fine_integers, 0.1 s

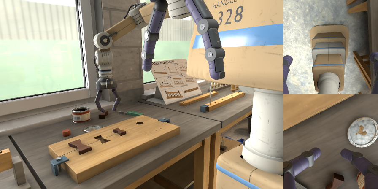R 154 -632 81, 0 1 -100, 96 -29 -1, 33, tips 0 -25 146, 0 25 147. L 283 -27 316, 0 0 -100, 0 -100 0, 126, tips 0 75 146, 0 -74 147. Base. Camera 480 197 338, -51 -83 -22, -85 53 -4
15433,-63204,8059,-25168,-18662,-28,3284,0,-2492,14594,0,2452,14679,28294,-2666,31554,-31400,3,24,12610,0,7456,14602,0,-7402,14656,0,0,0

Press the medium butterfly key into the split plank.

14483,-68203,8112,-26386,-17009,65,3345,0,-2454,14581,0,2414,14645,28277,-2682,31554,-31398,6,22,12610,0,7456,14602,0,-7402,14657,-15,10,0
